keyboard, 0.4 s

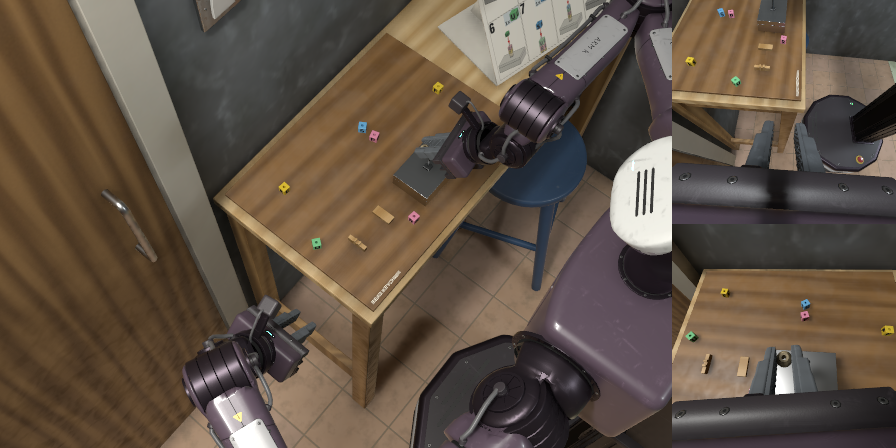R 135 1205 703, -59 72 37, 53 0 85, 15. L -79 1191 378, 46 70 54, 76 0 -65, 22. Base. Camera 1361, -2 91 42, 100 2 0

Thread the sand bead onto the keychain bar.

R> d10 r6 w25 e7 x4
